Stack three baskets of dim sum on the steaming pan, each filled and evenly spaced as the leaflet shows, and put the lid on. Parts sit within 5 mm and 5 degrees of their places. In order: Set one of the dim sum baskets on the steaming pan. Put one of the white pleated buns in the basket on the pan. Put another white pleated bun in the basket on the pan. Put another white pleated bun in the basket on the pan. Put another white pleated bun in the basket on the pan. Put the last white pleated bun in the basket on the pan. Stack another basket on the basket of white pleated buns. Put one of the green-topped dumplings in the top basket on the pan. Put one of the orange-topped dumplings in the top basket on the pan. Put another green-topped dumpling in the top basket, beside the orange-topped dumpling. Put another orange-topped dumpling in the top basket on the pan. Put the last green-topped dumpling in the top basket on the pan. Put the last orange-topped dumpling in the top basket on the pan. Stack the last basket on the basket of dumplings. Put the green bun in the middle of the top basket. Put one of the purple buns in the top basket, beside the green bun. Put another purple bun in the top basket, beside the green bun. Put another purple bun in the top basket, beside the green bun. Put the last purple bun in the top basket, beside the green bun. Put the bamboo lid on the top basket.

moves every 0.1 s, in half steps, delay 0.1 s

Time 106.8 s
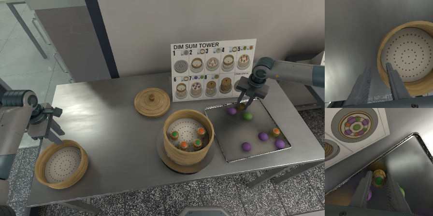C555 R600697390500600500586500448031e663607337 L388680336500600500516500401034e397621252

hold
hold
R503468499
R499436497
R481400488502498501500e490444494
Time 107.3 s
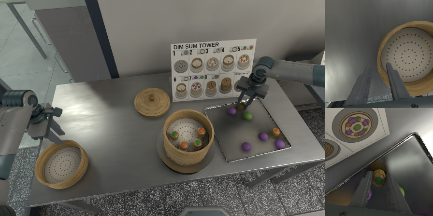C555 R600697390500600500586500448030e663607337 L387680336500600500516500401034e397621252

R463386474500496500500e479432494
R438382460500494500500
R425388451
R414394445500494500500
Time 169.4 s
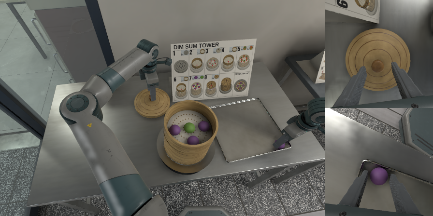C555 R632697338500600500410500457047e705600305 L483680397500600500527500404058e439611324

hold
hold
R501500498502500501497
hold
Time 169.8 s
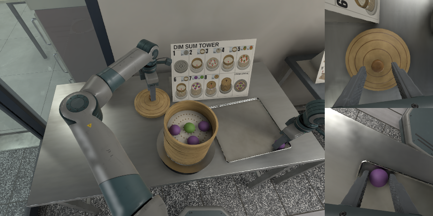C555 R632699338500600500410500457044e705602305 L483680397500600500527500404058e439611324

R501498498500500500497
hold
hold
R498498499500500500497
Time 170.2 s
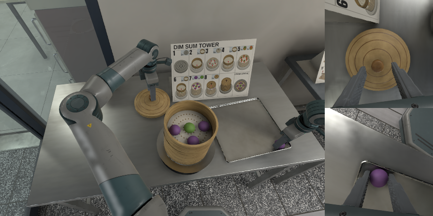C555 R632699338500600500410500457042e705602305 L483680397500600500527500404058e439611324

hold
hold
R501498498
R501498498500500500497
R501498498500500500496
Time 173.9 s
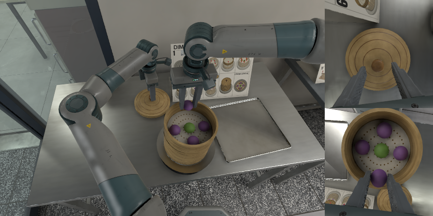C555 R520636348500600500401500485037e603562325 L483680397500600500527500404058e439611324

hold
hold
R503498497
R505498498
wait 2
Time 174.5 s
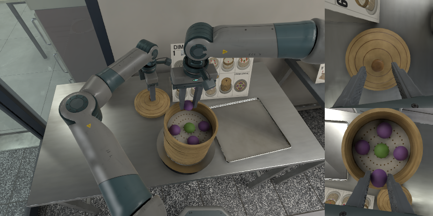C555 R521636348500600500401500485037e603562325 L483680397500600500527500404058e439611324

R503498497
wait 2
R503524497e493508506
R503552497
R501578496
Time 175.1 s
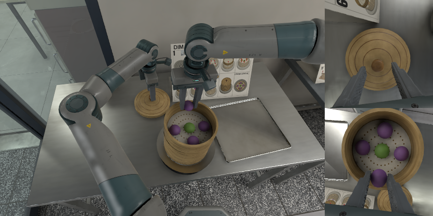C555 R521636348500600500401500485037e603562325 L483680397500600500527500404058e439611324

R501584498
R501570498
R503550499500500500510
R503526497500500500504
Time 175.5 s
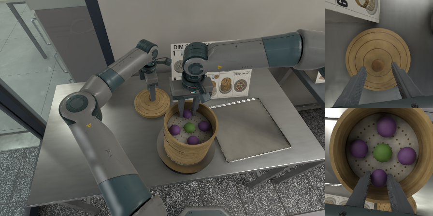C555 R521650348500600500401500485037e602566328 L483680397500600500527500404058e439611324

hold
hold
R501500498500500500508
hold
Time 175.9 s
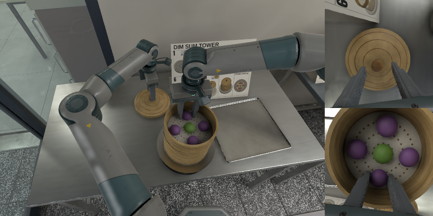C555 R521653347500600500401500485041e602568329 L483680397500600500527500404058e439611324

hold
R503498497
hold
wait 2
R503470499 L500510500
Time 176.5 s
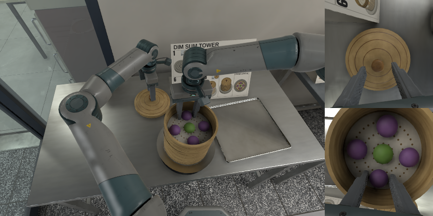C555 R521653347500600500401500485049e602568329 L483680397500600500527500404058e439611324

R503440499 L499524504
R506404502 L499538504
R514388508 L502544501
R543404528 L503540499
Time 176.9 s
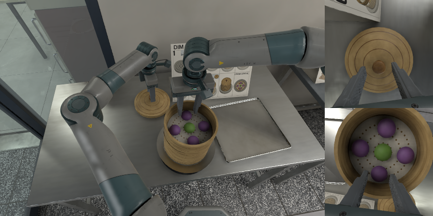C555 R521643348500600500401500485049e603565328 L483684398500600500527500404058e439612324

R574436547 L503532499
R600478563
R611510574 L503508499499500502460
R612530575 L501500498499500502460
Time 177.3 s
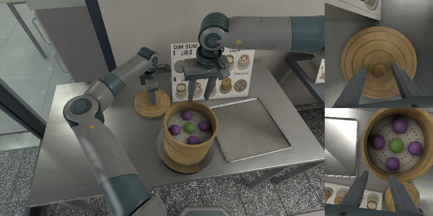C555 R532634356500600500401500485049e611561327 L483689398500600500527500404058e439616324

R611540574 L501498496500500500460
R608548571e575534521 L501498496500500500485
R604558569
R596572562
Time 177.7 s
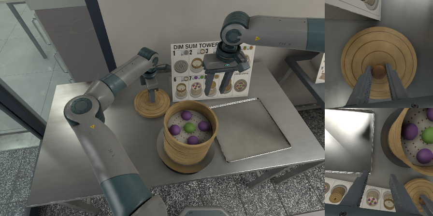C555 R550641368500600499401500485049e625566331 L483690398500600500527500404031e439616325

R584584555 L501498498
R563588538
R538578524
R520554510
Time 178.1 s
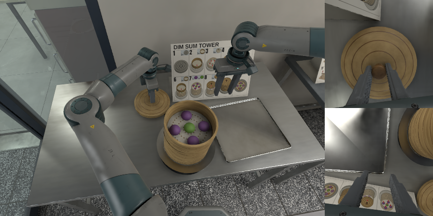C555 R562654377500600499401500485049e635574334 L483690398500600500527500404031e439616324

hold
hold
hold
hold
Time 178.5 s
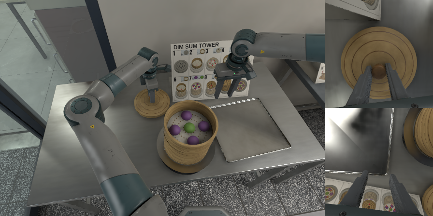C555 R564659378500600500401500485049e636577336 L483690398500600500527500404031e439616325

L501466496
L503434497
L508394490e505450498
L514370480e506438496
L520358471500498500500e506430491
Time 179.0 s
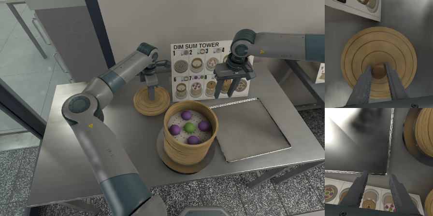C555 R564659378500600500401500485049e637577335 L483684398500600500527500404031e439612324

R501498496 L525356465e506430490
L527358459
L531360454500498500500
L534360451
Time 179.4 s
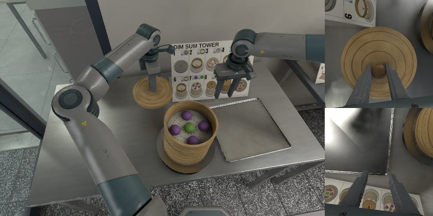C555 R564659378500600500401500485049e637577335 L486659393500600500528500404031e439600322

L537362446500498500500e515434489
L541366439e518432488
L547374430500498500500e518422481
L555392416e513420473
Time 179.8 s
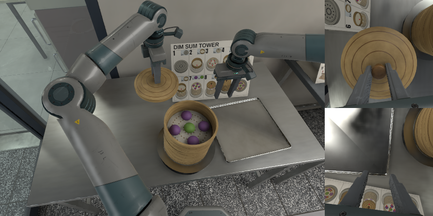C555 R564659378500600500401500485049e636577335 L491640386500600501529501404031e440590319

L562410402497496501500e509428471
L568438387e502446473
L572462378e499462476
L573486374498498499500e495474479
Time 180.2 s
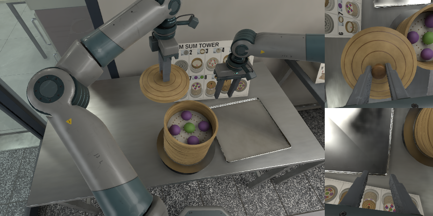C555 R564659378500600500401500485049e636577335 L501622371500600501531501405031e441578314

L574502372e498480484
L577514371498498499500e502482490
L576522373e507482494
L568526387498498499500
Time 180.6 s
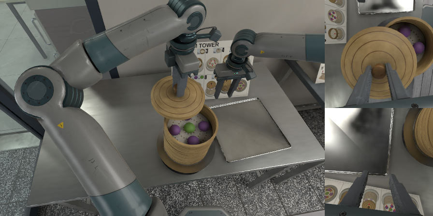C555 R564659378500600500401500485049e636577335 L512621351499600501532501405031e441573310

L554524407
L534516440
L519508469
hold
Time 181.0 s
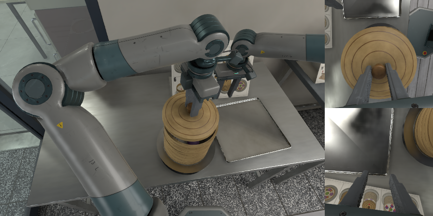C555 R564659378500600500401500485049e636578336 L522625335499600501533501405031e442570310

hold
hold
hold
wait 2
L503498497
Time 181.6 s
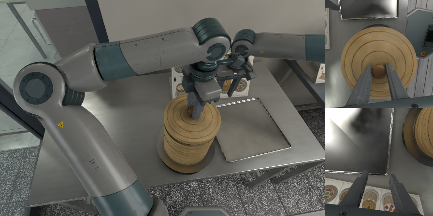C555 R564659378500600500401500485049e636578336 L523626334500600500533500405031e442570310

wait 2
L503500497
L503504499
L503508499
L503512499
L501512498
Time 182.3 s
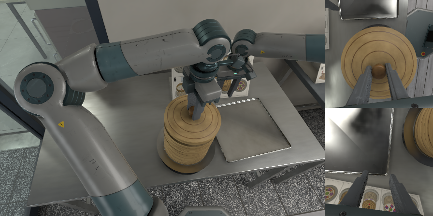C555 R564659378500600500401500485049e636577335 L523627334500600500533500405031e442571310

L501512498
L501512498
L501512496
L501512496500500500521
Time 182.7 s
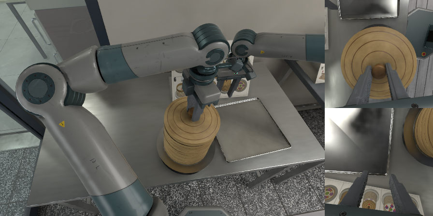C555 R564659378500600500401500485049e636578335 L523629334500600500533500405031e442572311

hold
hold
L503500499
hold
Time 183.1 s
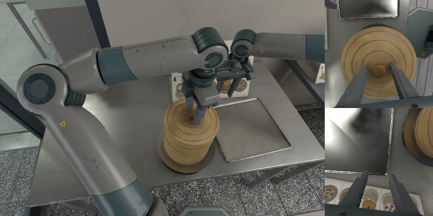C555 R564659378500600500401500485049e636577335 L523631334500600500533500405052e442573311

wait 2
L501470496
L497444492500500500540e503474486
L478426468500500500540
L453428438500500500540
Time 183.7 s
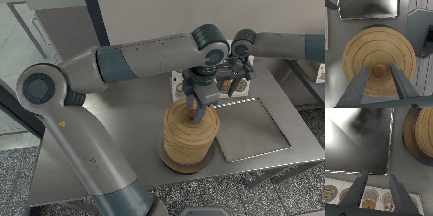C555 R564659378500600500401500485049e636577336 L523628334500600500533500405055e442571310

L431442413500500500513
L418456399
L413468393e422510415
L415474393e423514411
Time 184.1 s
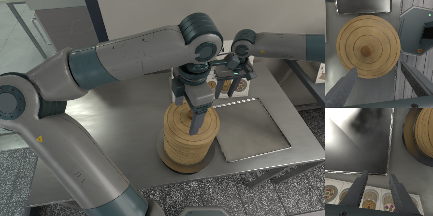C555 R564659378500600500401500485049e636577336 L515618325501600500533500405100e434568300

L425480406499500502500
L438484422
L462490448
hold
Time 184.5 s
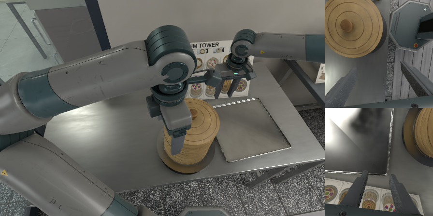C555 R564659378500600500401500485049e636578336 L502614308501600501533500405100e422571286

hold
L500498496
hold
hold
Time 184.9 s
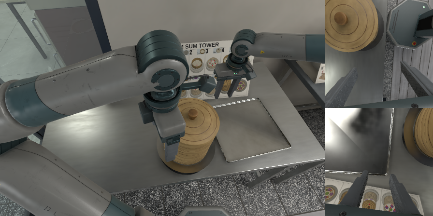C555 R564659378500600500401500485049e636578336 L498613304500600500533500405100e420572284

hold
hold
hold
hold
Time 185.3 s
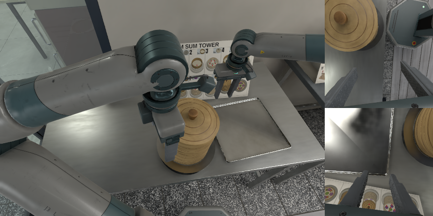C555 R564659378500600500401500485049e636578336 L498613304500600500533500405100e420572284

hold
hold
hold
hold
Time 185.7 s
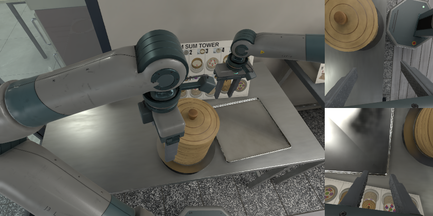C555 R564659378500600500401500485049e636578336 L498613304500600500533500405100e420572284

hold
hold
hold
hold
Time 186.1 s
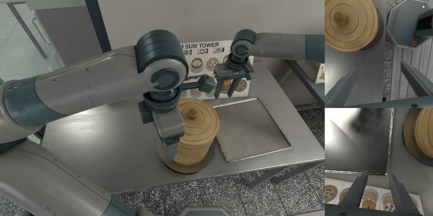C555 R564659378500600500401500485049e636578336 L498613304500600500533500405100e420572284

done
